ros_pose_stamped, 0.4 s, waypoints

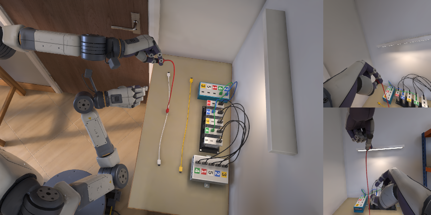R 579 -227 1154, 80 -28 -53, 6 -84 54, 13, tips 16 27 123, 16 66 124, 6 43 74, -10 41 65, -21 39 59. L 627 -273 1304, 19 -57 -80, -84 32 -43, 0, tips 5 -48 120, 23 -48 123, 7 -45 62, -10 -43 56, -22 -42 51. Base. Camera 205 -489 2000, 37 17 -91, 49 -87 4
right_pose: {position: {x: 0.5789, y: -0.2275, z: 1.1540}, orientation: {x: 0.861, y: 0.153, z: 0.424, w: 0.236}}
right_gripper: {position: 0.0131}
right_thumb: {thumb_x: 0.0156, thumb_y: 0.0265, thumb_z: 0.1232}
right_index: {index_x: 0.0159, index_y: 0.0659, index_z: 0.1244}
right_middle: {middle_x: 0.0061, middle_y: 0.0432, middle_z: 0.0738}
right_ring: {ring_x: -0.0096, ring_y: 0.0406, ring_z: 0.0653}
right_little: {little_x: -0.0211, little_y: 0.0391, little_z: 0.0590}
left_pose: {position: {x: 0.6269, y: -0.2729, z: 1.3044}, orientation: {x: 0.493, y: -0.810, z: 0.311, w: 0.071}}
left_gripper: {position: 0.0000}
left_thumb: {thumb_x: 0.0047, thumb_y: -0.0478, thumb_z: 0.1200}
left_index: {index_x: 0.0233, index_y: -0.0475, index_z: 0.1233}
left_middle: {middle_x: 0.0066, middle_y: -0.0452, middle_z: 0.0622}
left_ring: {ring_x: -0.0099, ring_y: -0.0427, ring_z: 0.0557}
left_little: {little_x: -0.0217, little_y: -0.0418, little_z: 0.0507}
base: {forward: 0.0000, left: 0.0000, turn_left: 0.000}

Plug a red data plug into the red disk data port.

right_pose: {position: {x: 0.5854, y: -0.2344, z: 1.1134}, orientation: {x: 0.891, y: 0.262, z: 0.252, w: 0.273}}
right_gripper: {position: 0.0176}
right_thumb: {thumb_x: 0.0146, thumb_y: 0.0237, thumb_z: 0.1242}
right_index: {index_x: 0.0150, index_y: 0.0695, index_z: 0.1254}
right_middle: {middle_x: 0.0061, middle_y: 0.0433, middle_z: 0.0745}
right_ring: {ring_x: -0.0096, ring_y: 0.0405, ring_z: 0.0662}
right_little: {little_x: -0.0216, little_y: 0.0395, little_z: 0.0596}
left_pose: {position: {x: 0.6337, y: -0.2713, z: 1.3000}, orientation: {x: 0.425, y: -0.856, z: 0.294, w: 0.003}}
left_thumb: {thumb_x: 0.0171, thumb_y: -0.0569, thumb_z: 0.1162}
left_index: {index_x: 0.0193, index_y: -0.0356, index_z: 0.1170}
left_middle: {middle_x: 0.0066, middle_y: -0.0452, middle_z: 0.0621}
left_ring: {ring_x: -0.0102, ring_y: -0.0426, ring_z: 0.0558}
left_little: {little_x: -0.0213, little_y: -0.0418, little_z: 0.0507}
base: {forward: 0.0000, left: 0.0001, turn_left: 0.000}
